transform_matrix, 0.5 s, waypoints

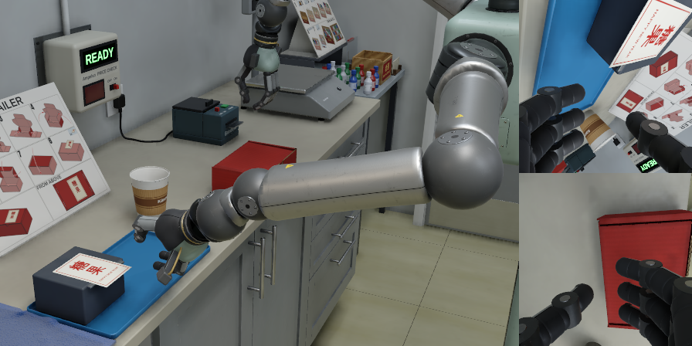R 645 -126 1112, 18 1 -98, -98 -3 -18, 20, tips 0 -20 145, 23 18 146, 0 18 146, -23 18 146. L 524 523 1024, 76 -33 -56, 65 37 66, 35, tips 0 27 145, 23 -26 147, 0 -26 147, -23 -26 146. Base. Camera -88 1413 1598, 39 -84 -37, -90 -43 2
right matrix: 0.030 -0.982 0.184 0.645 -1.000 -0.029 0.006 -0.126 0.000 -0.184 -0.983 1.112; gripper: 0.020; thumb: 0.000 -0.020 0.145; index: 0.023 0.018 0.146; middle: 0.000 0.018 0.146; ring: -0.023 0.018 0.146
left matrix: 0.009 0.653 0.757 0.524 0.869 0.369 -0.329 0.523 -0.494 0.661 -0.565 1.024; gripper: 0.035; thumb: 0.000 0.027 0.145; index: 0.023 -0.026 0.147; middle: 0.000 -0.026 0.147; ring: -0.023 -0.026 0.146
base: 0.000 0.000 0.000

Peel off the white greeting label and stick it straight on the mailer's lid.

right thumb: 0.000 -0.019 0.145
left matrix: 0.230 0.342 0.911 0.531 0.973 -0.073 -0.218 0.583 -0.009 0.937 -0.350 0.991; gripper: 0.036; ring: -0.023 -0.026 0.147
